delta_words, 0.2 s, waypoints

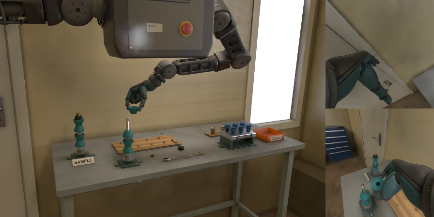R -122 272 1155, -20 87 -45, -91 0 41, 24, tips 15 20 124, 15 73 125, 6 45 63, -10 43 56. L -611 -89 1172, 0 100 0, 41 0 -91, 96, tips 15 12 123, 21 -106 124, 4 -106 125, -13 -107 122. Base. Camera 509, 0 23 97, 100 -1 0

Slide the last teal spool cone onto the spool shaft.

R left 7 up 11 near 16 ccw 3 close 15t502518496i502483496m500500500r500500500 L right 0 B500500500
